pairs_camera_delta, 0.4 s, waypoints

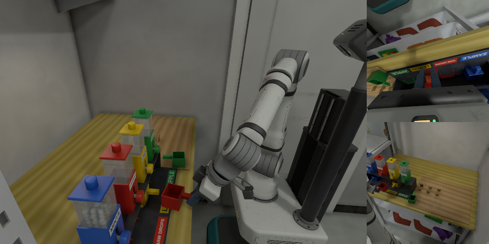R 26 228 563, -49 70 52, -31 42 -86, 13. Base. Camera 549, 2 -90 -43

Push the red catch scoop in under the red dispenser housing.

position x=-38 y=+50 z=-28 rotation rx=+0.4 ry=-11.4 rz=-5.6 grip=-6 | base forward=+0 left=+0 turn_left=+0.0
